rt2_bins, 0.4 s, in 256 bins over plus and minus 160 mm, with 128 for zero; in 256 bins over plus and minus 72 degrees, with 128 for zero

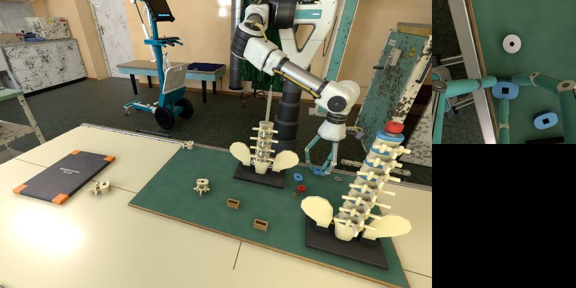R 474 149 754, 0 0 -100, 78 -62 0, 29, tips 0 -19 198, 18 10 199, -21 12 199. Base. Camera 1201 1 1253, -80 -30 -52, -34 94 -1

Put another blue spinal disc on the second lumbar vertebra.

0 135 106 192 128 129 107 234 128 128 128 127 129 127 128 128 128 128 128 128
